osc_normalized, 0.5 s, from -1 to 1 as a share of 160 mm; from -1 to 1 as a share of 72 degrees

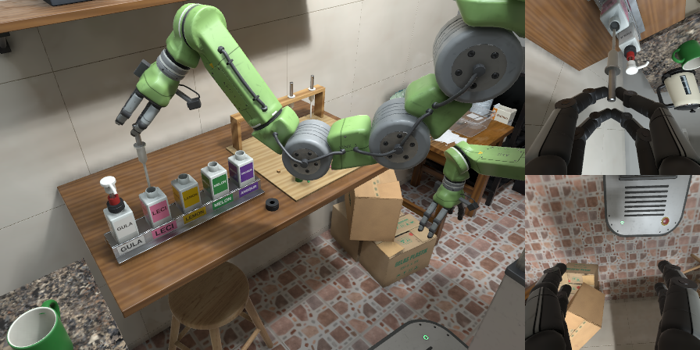R 252 -187 713, 0 0 -100, 0 100 0, 126, tips 18 -74 147, 18 74 147, -18 74 147, -18 -74 147. L 514 642 1218, 34 59 -73, -87 49 -1, 6, tips 18 9 146, 18 -13 146, -18 -7 146, -18 3 146. Base. Camera -244 773 1584, 70 -41 -58, -53 -85 -3

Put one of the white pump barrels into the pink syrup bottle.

[0.000, 0.000, 0.000, 0.000, 0.000, 0.000, -1.00, 0.000, 0.000, 0.000, 0.000, 0.000, 0.000, 0.000, 0.000, 0.000, 0.000, 0.000, 0.000, -0.006, 0.001, -0.269, 0.000, -0.005, 0.000, 1.00, 0.000, 0.000, 0.000, 0.000, 0.000, 0.000, 0.000, 0.000, 0.000, 0.000, 0.000, 0.000, 0.000, 0.000, 0.000]
